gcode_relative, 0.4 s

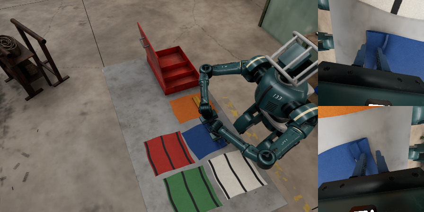R 392 -93 35, -34 0 -94, -94 0 34, 25. L 390 43 35, -35 0 -94, 94 -1 -35, 26. Base. Camera 987 610 1319, -19 -59 -78, -94 34 -3

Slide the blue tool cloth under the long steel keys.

T1 G91 G1 X0.6 Y0.0 Z0.0 A0.0 B0.0 C0.0 S25.5
T2 G91 G1 X2.3 Y-0.2 Z-0.2 A0.0 B0.0 C0.0 S25.8
